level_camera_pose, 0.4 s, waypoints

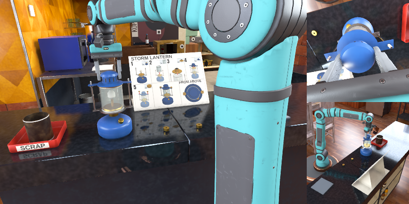R -176 181 756, 0 100 0, -98 0 -19, 67. Camera 1224, -1 36 93, 100 3 0
R456545439500600500402500481067

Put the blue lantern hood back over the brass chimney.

R456546439500600500402500480091
